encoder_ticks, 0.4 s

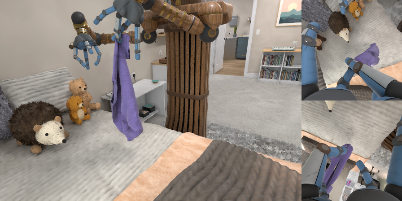R joints 66 88 -70 112 103 -85 -106, 654 -280 448, 19 38 -91, -89 45 0, 46, tips 0 -33 179, 144 0 159, 0 33 179, -146 0 158. L joints -49 117 87 92 -82 -113 -26, 733 54 589, 12 -63 -76, -98 -19 0, 0, tips 0 -15 171, 116 0 177, -20 8 167, -129 0 171. Torso joints 368. Base. Camera 1304 660 618, -74 -56 -37, -59 81 -7
2804,3050,1249,3323,3216,1082,840,46,0,-33,179,144,0,159,0,33,179,-146,0,158,1495,3380,3034,3100,1120,767,1751,0,0,-15,171,116,0,177,-20,8,167,-129,0,171,368,0,0,2048

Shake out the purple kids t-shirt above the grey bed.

2804,3050,1249,3323,3216,1082,840,46,0,-33,179,146,0,158,1,34,178,-146,0,158,1495,3380,3034,3099,1120,767,1752,0,0,-30,158,116,0,177,0,33,147,-130,0,171,368,0,0,2048
